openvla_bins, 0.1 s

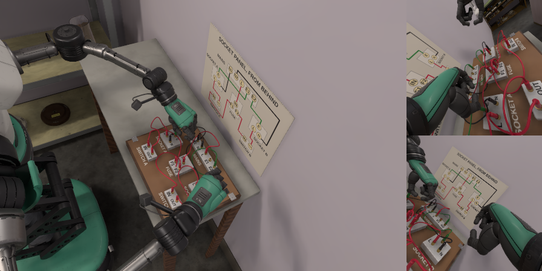R 25 139 801, 26 10 96, 54 -84 -6, 5, tips 17 32 106, 18 62 108, 6 44 75, -10 40 66, -21 39 59. L -67 5 989, 8 65 76, -75 -46 48, 5, tips 17 -33 106, 18 -62 108, 7 -44 74, -10 -40 66, -22 -39 60. Base. Camera 900, 10 -57 -82

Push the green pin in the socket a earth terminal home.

128 128 128 128 128 128 13 128 128 128 128 128 128 128 128 128 128 128 128 128 128 128 128 126 125 128 128 128 36 128 128 128 128 128 128 128 128 128 128 128 128 128 128 128 128 128 128
